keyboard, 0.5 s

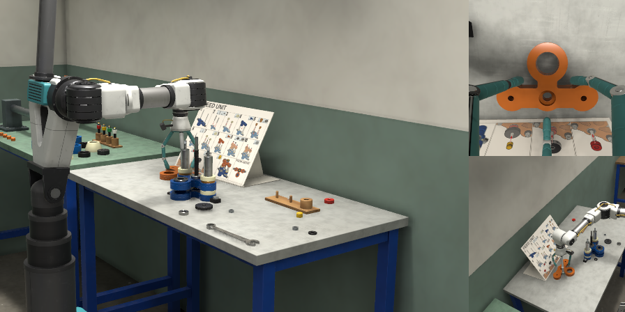R -199 610 2672, 0 100 0, -17 0 99, 94, tips 0 -53 199, 46 27 199, -46 27 199. Base. Camera 644, 0 21 98, 100 -1 0

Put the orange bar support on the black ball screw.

> f8 x1 thumb 0 2 0 index -1 -1 0 middle 1 -1 0
